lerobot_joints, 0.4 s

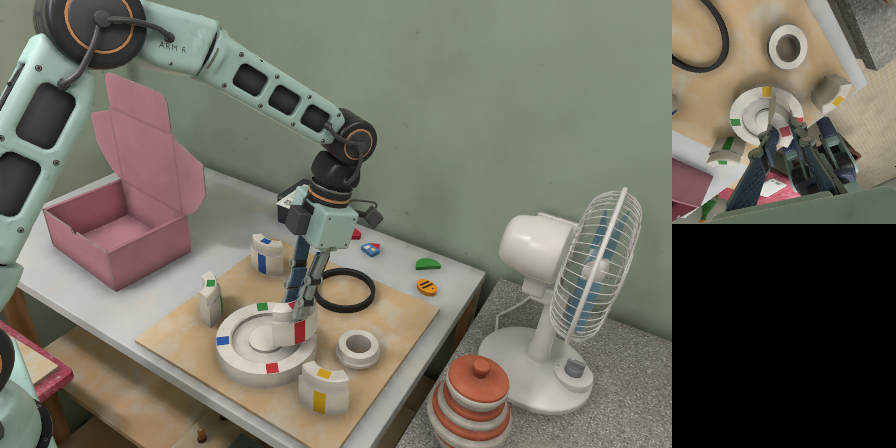R joints -22 35 -27 94 16 72 -2, 475 24 135, -29 1 -96, -14 -99 3, 23. Torso joints 400. Camera 98 -525 711, 53 65 -54, 79 -61 5
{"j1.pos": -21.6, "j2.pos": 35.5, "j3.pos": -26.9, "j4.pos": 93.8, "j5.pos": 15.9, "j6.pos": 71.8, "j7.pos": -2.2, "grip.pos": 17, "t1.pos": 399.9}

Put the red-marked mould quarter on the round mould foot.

{"j1.pos": -23.9, "j2.pos": 30.6, "j3.pos": -30.2, "j4.pos": 103.9, "j5.pos": 20.4, "j6.pos": 67.2, "j7.pos": 8.8, "grip.pos": 0, "t1.pos": 399.9}
